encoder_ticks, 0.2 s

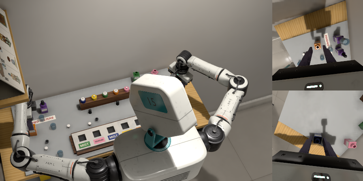R joints 90 53 -99 85 -89 82 -82, 513 -340 70, 0 0 -100, 91 41 0, 47. L joints 69 57 -58 76 -104 101 96, 515 440 111, 0 0 -100, 99 -15 0, 47. Torso joints 348. Base. Camera -544 404 1728, 54 -26 -80, -35 -94 7
3077,2656,926,3018,1034,2981,1110,47,2837,2702,1385,2913,862,3192,3136,47,348,0,0,2048

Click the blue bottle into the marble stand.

3064,2653,924,3014,1028,2967,1110,23,2837,2702,1386,2913,862,3192,3136,47,348,0,0,2048
